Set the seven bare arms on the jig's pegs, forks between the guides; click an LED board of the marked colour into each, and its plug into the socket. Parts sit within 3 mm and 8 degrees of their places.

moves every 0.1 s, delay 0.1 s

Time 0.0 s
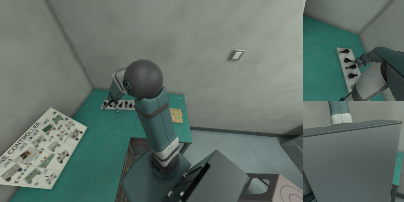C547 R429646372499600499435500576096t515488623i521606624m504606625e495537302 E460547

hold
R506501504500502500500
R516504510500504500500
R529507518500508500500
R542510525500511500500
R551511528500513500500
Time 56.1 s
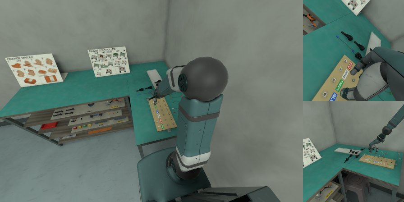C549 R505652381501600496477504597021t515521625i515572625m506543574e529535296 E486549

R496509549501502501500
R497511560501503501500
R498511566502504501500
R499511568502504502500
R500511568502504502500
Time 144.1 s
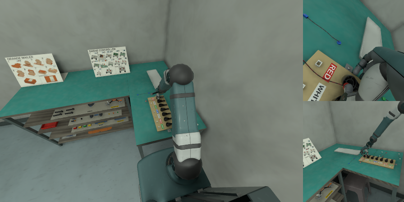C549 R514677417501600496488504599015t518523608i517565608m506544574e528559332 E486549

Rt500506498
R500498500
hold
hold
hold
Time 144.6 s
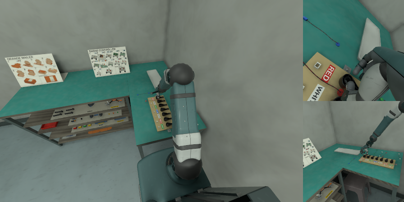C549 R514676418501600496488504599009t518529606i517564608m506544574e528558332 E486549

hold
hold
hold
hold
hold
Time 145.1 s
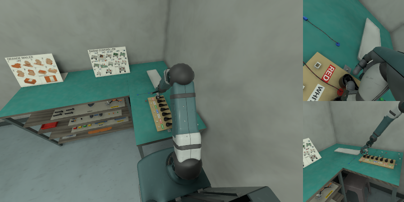C549 R514676418501600496488504599009t518529606i517564608m506544574e528558332 E486549

R499488500t500502500i500499500
R494478499500500501500t500501499i501496498
R477478495500500503500t500501500i500499499
R458486490499500506500t500502499i501495498m500500499
R447493487499500507500t500500501i500501501m500500501
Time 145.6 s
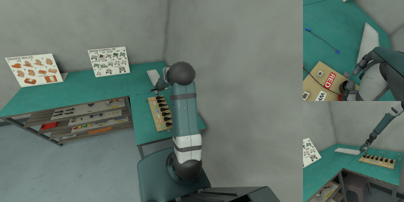C549 R505668415496600496488504599006t518531606i518562607m506544574e525553327 E486549

R447499485499500507500
R462508488499500505500m500500501
R478515493499500503500
R491512497
hold
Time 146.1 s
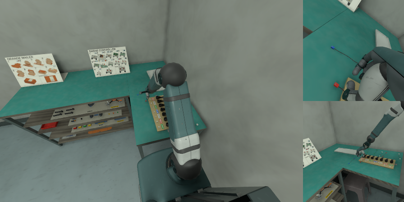C549 R488672410489599494488504599007t518531607i518563608m506543575e519554327 E486549

R499500499
hold
R499502500
R498512500
R496523500
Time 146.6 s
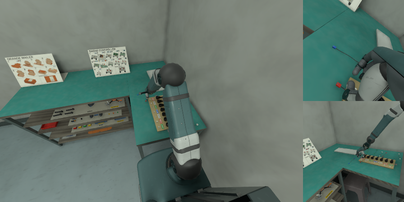C549 R488672410489599494488504599007t518531607i518563608m506543575e518555327 E486549

R495529500500499500500
R496528500
R498522499
R500516500
R500508500
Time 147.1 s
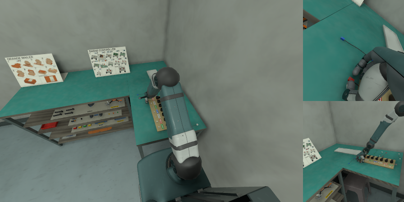C549 R486686410489599494487504599007t518531607i518563608m506543575e516562333 E486549

hold
hold
Rt500505499i500495500
hold
Rt500505500i500495500
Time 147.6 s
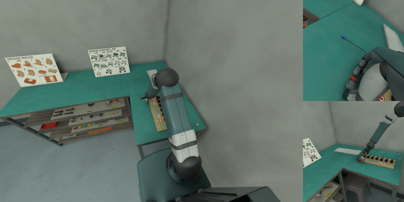C549 R486687410489599494487504599002t518534606i518560608m506543575e515564334 E486549

Ri501495500
Ri501495500
Rt500498500i501495500
Rt500498499i500500499
Rt501501498i500499499m500500497
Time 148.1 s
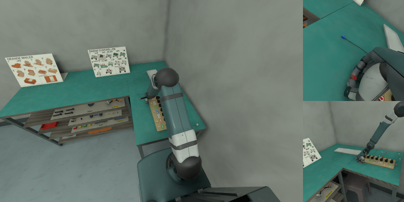C549 R486687410489599494487504599000t518534607i519555608m506543574e515564334 E486549

Ri500500499
Rt500504499i500498500m500500497
Rt500502500m500500497
Rm500500497
Rt500502499i500498499m500500497
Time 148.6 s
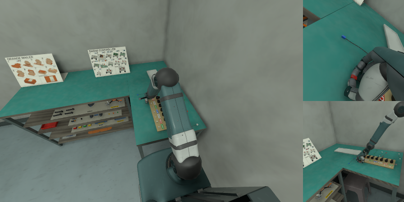C549 R486687410489599494487504599000t518536606i519555608m506544570e515564334 E486549

R497500498500499500500m500500497
R490499493500498500500i500497499
R484498489500497500500
R481499487500496500500
R481500486500495500500
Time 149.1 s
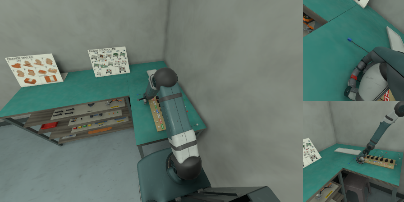C549 R480686406489599494482504598000t518536606i519554608m506544567e513563333 E486549

R482500487500496500500
R487499490500497500500
R494500495
hold
hold
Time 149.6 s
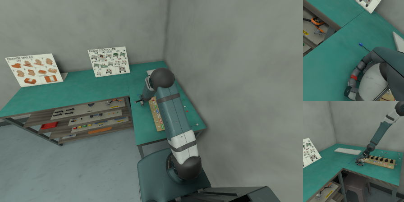C549 R475687402489599493478504597000t518536606i519554608m506544567e510562331 E486549

R499500500
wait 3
Rt500501500i500499499
Rt500501500i500499500
Rt500498500i500502500
Rt500496500i499504500
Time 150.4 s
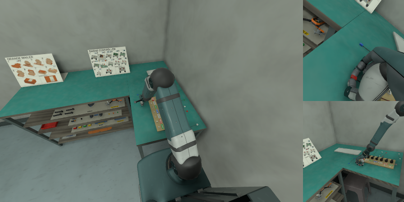C549 R475687402489599493478504597000t518535606i519555608m506544567e510562331 E486549

Rt500492500i499510500m500500501
Ri499510499m500500502
Rt500497501i499506500m500501504
Rm500500506
Rt500501500
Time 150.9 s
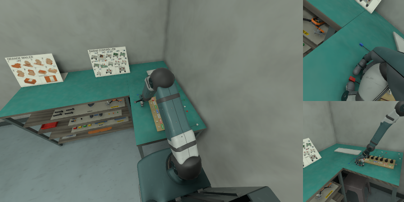C549 R475687402489599493478504597011t518528606i518565607m506544569e510562331 E486549

hold
hold
Rm500500501
R500496500
R500486500
R501473500
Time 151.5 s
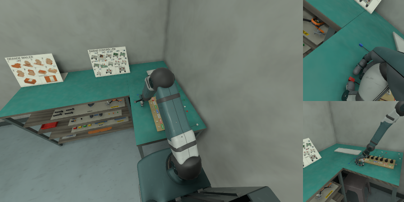C549 R475684402489599493478504597010t518529606i517565608m506543574e511560330 E486549

R503460501
R513459505500501499500
R532470512501501496500
R550484518501502494500
R559494519501502494500
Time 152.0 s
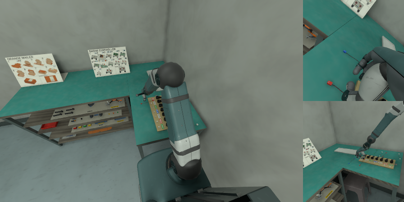C549 R487668406494600495480504598010t518529606i517565608m506543574e519551323 E486549

R556500515501502494500
R543504510501502495500
R528506506500501497500
R514504503
hold
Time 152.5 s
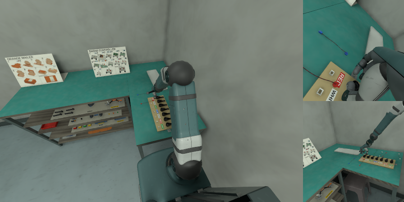C549 R506669411500600496483504598010t518529606i517565608m506543574e525552326 E486549

hold
hold
hold
R497512499500498499500
R493524498500497499500
R492530498501496499500
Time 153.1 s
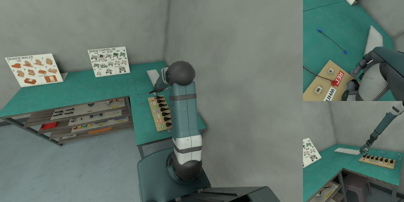C549 R506671412501600496482504598010t518529606i517565608m506543574e525553327 E486549

R493528498501497499500
R496522498500498499500
R498516499
hold
R500502500
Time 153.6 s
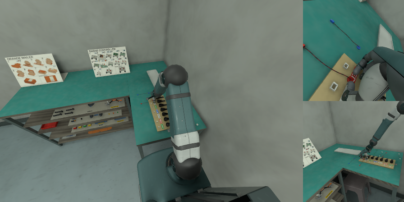C549 R503684411503600496477504597009t518529606i518565607m506543574e523560333 E486549

hold
hold
Rt500505500i501495500
hold
hold
R500501499i500496501
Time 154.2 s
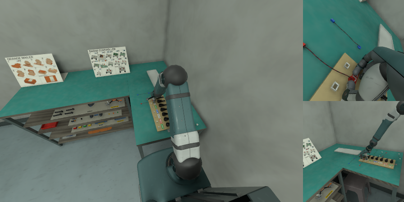C549 R503684411503600497477504597005t518532606i518561607m506543574e522560333 E486549

Rt500501500i500496501
Rt500497500i500496501
Rt500499499i500500499
Rt500502498i500499498m500500497
hold
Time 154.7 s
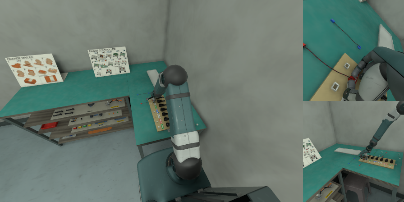C549 R503684411503600497477504597003t517532606i518557608m506543574e522560333 E486549

Rt500503499i500497499m500500497
Rm500500497
Rm500500497
Rm500500497
R500496500m500500497
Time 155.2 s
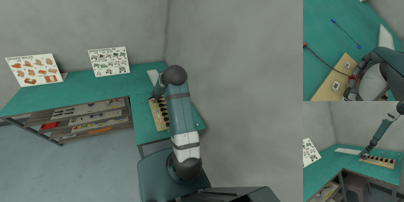C549 R503684411503600496477504597002t517534606i518558607m507544569e522560333 E486549

R500488500
R500477500m500500497
R500466500
R503460502500501500500
R506458504500502500500
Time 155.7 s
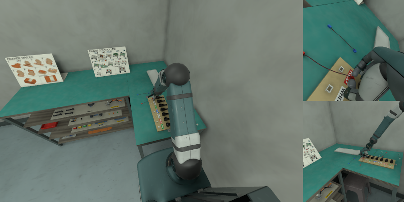C549 R503673411503600496477504597002t517534606i518558607m507544565e524553326 E486549

R514473509500504501500
R524497515500507501500
R528516518499507501500
R524519515499506501500
R516513509500504501500
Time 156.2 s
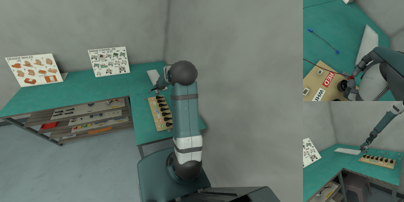C549 R513668417501600495487505599002t517534606i518558607m507544565e528554328 E486549

R508505504501502500500
R503501501
hold
hold
hold
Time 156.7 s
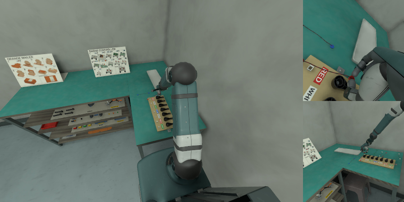C549 R516671419500600496489504599002t517534606i518558607m507544565e529555330 E486549

hold
hold
hold
R498508500500503502500
R496516499500506504500
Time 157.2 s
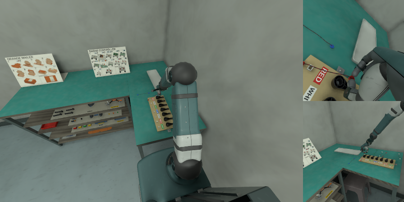C549 R516671418501600496489504599002t517534606i518558607m507544565e529555330 E486549

R495518499499506505500
R496515499500504503500
R498511499500502502500
R500507500
R500504500
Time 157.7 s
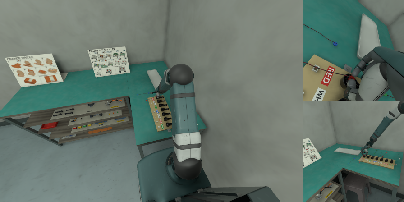C549 R514678418494600495497504600002t517534606i518558607m507544565e528560333 E486549

hold
hold
hold
hold
Rt500501499i500498499m500501500
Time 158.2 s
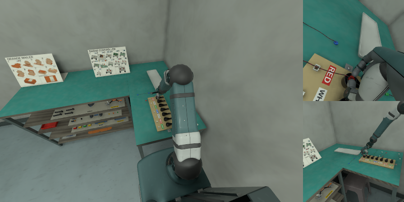C549 R514679418494600495497504600002t517534606i518558607m507544565e528560334 E486549

Rt500501500i500499500m500501500
Rt500498500i500502500m500499500
Rt500496500i500504500m500499500
Rt500496500
Ri499504500m500500504
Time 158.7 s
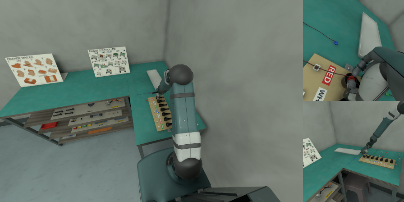C549 R514679418494600495497504600005t517531606i518561607m507543565e528560334 E486549

Rm500500506
Rm500500506
R500499500m500500505
R500498500m500500504
R500496500
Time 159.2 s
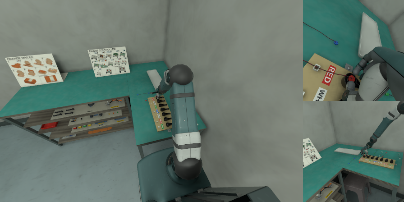C549 R514679418494600495497504600008t517530606i518564607m507543571e528560334 E486549

R500494500
R501493500
hold
hold
hold
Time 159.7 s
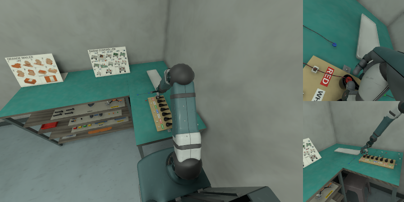C549 R514677418494600495497504600008t517530606i518564607m507543574e528558332 E486549

R499500501501495497500t500505500i500496500
R499500501501490494500
R499501501501492495500i500496500
Ri500495500
Rt500501500
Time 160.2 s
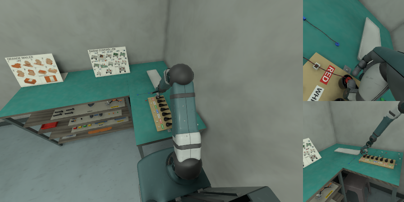C549 R514677418500600496488504599002t518534606i518560607m507543574e528559333 E486549

Rt500501500i500495500
R500501500t500497500i500495500
Rt500496500i500495500
R500501500t500499500i500500499
R500501500t501508497i501495496m500501499
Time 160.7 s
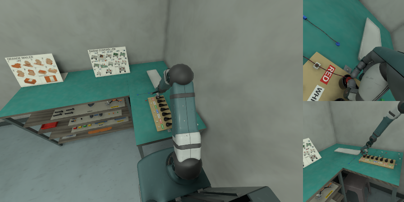C549 R514677418501600497488503599000t517533606i519554608m507543574e528559333 E486549

Rt500504500i500498500m499501500
R500502500t500504500
R500504500t500502502
R500506500t500503501m500500501
R500507500t500504500
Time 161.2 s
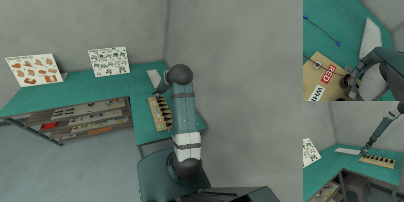C549 R514678418500600497488503599000t518538606i519552608m506544574e528559333 E486549

R501510499t500505500
R501512499i500496500
R500515499i500497500
Rt500498501
hold
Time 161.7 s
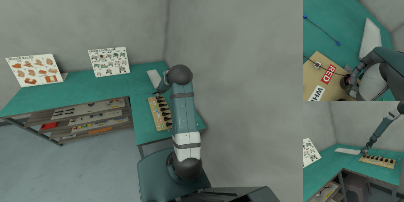C549 R514679420500600498488502599000t517540606i519551606m506543574e527560335 E486549

Rt500498501
Rt500498502
Rt500498502
R501514497t500498502
R501516497t500501500i500500501
R501518497t502511495i502492496m500500498
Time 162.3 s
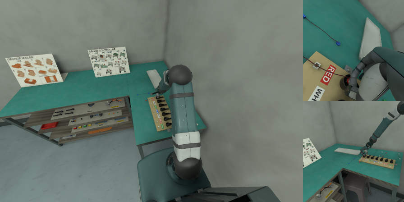C549 R513679420500600498488502599000t518538604i520549605m506543574e527561335 E486549

Rt503519489i503485490m500500497
Rt503522488i504482489m500500497
Rm500500497
R501517496m500500497
Rm500500497
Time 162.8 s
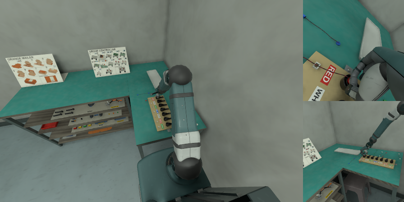C549 R513679420500600498488502599000t518540603i520549604m506544570e527561336 E486549

R501518496i504482488m500500497
R501520496m500500497
R501522496m500500497
Rm500500497
Rm500500497
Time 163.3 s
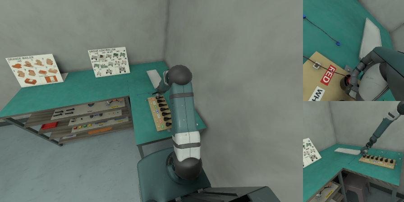C549 R513680421500600499488501599000t518540603i520549604m506544566e527561336 E486549

Rm500501498
Rm500501498
R501523496
R501525496
R501526496
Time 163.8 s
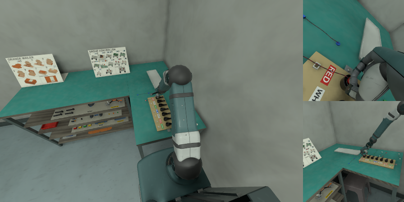C549 R513679421500600499488501599000t518540603i520549604m506545563e527561336 E486549

hold
hold
hold
R501521496
R501516496
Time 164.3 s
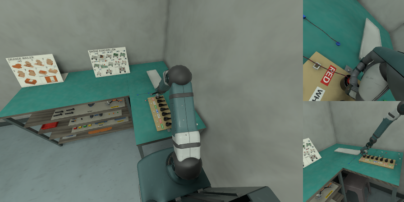C549 R513679421500600499488501599000t518540603i520549604m506545563e527561336 E486549

R502511496
R502506496
R502501496t503521486i504481486
R502498497t504521486
R502498499t504522485i505480484
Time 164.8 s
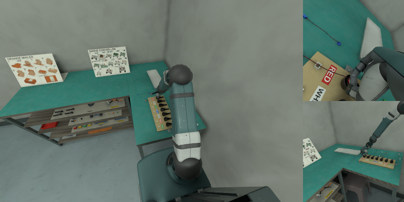C549 R513679419500600497488503599000t518540605i520549606m506545563e528560334 E486549

Rt504523484i505480483
Rt504523483i505479482
hold
Rt504523483
R500500500
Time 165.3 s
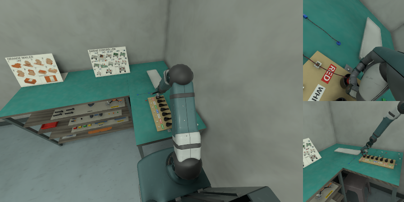C549 R514678418501600497488503599000t517541605i520549607m506545562e528559333 E486549

hold
hold
hold
Rt502513492i502490492m500501499
Rt502510493i502493494m500501498
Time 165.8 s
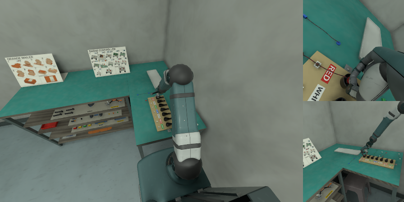C549 R514678418501600497488503599000t517541606i520549607m506545562e528559333 E486549

Rt502508494i502495495m500501497
Rt502509494i502494495
R500499500t501504497i501498498m500501498
R500494499503501501500t501499499i501502500m500501498
R500488498508502502500t500497500i500503501m500499502
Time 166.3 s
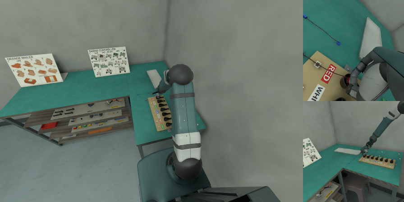C549 R514678418500600497488503599000t517540605i520550606m506546559e528559332 E486549

R501484496516504504500m500498505
R501485495522505507500i500501501m500498507
R501488494522505507500t502508496i502493496m500499506
R501491495517503506500t503518489i504484489
R500495498510502503500t504522484i503480483m500501500
